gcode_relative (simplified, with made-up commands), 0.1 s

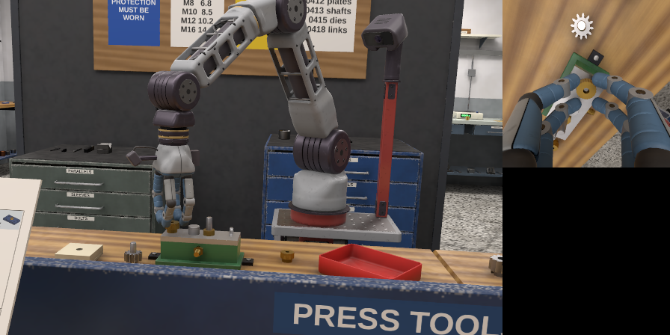R 771 -315 87, 0 0 -100, -85 -53 0, 14, tips 18 -15 147, 18 15 147, -18 15 147, -18 -15 147. Camera 1750 -81 363, -98 -8 -17, -9 100 3

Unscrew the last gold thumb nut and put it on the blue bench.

G91 G1 X0.0 Y0.0 Z0.0 A0.1 B-0.3 C-12.2 S14.0
